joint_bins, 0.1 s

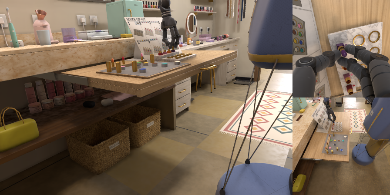R joints 125 47 -130 118 -70 25 -2, 625 -301 891, -17 5 -98, -90 39 18, 0, tips 0 -12 175, 15 17 178, -15 2 174. Torso joints 566. Base. Camera 164 985 987, 44 -84 -31, -89 -44 -7

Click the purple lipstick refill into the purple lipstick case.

128 128 128 128 128 128 128 13 128 125 128 128 130 128 128 133 129 128 128 128 128
